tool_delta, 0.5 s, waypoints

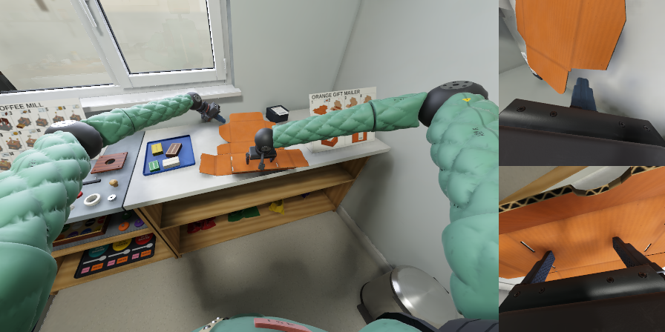R 52 549 630, -6 90 43, -99 0 -13, 110. L -156 479 917, 63 70 34, -77 63 13, 0. Base. Camera 1346, 0 68 73, 100 0 0

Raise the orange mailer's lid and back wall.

R504500509500502500501 L509448514504511492500 B499500500
